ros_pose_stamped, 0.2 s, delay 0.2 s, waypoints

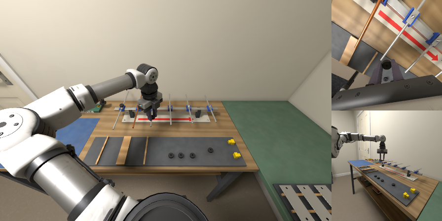R 682 68 944, 0 -1 -100, 74 -67 1, 24. Base. Head 0 42. Camera 253 0 1368, 74 0 -67, 0 -100 0
pose: {position: {x: 0.6821, y: 0.0680, z: 0.9441}, orientation: {x: 0.913, y: 0.408, z: -0.004, w: 0.005}}
gripper: {position: 0.0244}
base: {forward: 0.0000, left: 0.0000, turn_left: 0.000}
head: {pan: 0.002, tilt: 0.731}

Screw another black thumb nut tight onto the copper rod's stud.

pose: {position: {x: 0.7617, y: 0.1188, z: 0.9439}, orientation: {x: 0.646, y: 0.763, z: -0.005, w: 0.005}}
gripper: {position: 0.0159}
base: {forward: -0.0006, left: 0.0001, turn_left: 0.000}
head: {pan: 0.007, tilt: 0.731}
